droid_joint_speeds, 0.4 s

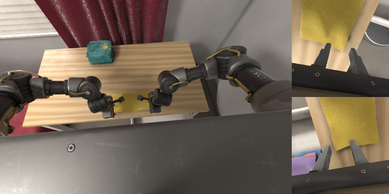R joints 60 17 -109 107 -54 -45 77, 368 -52 898, 18 21 -96, 98 0 19, 44. L joints 56 29 -102 113 -67 -47 81, 362 164 897, 17 -6 -98, -98 -7 -17, 44. Torso joints 944. Base. Camera 110 -4 1617, 40 -4 -91, -9 -100 0

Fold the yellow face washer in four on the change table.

[-0.20, 0.32, -0.13, 0.22, 0.96, -0.22, -0.98, 0.57, -0.08, 0.12, 0.18, -0.07, 0.15, 0.04, 0.38, 0.62, 0.000, 0.000, 0.000, 0.000]
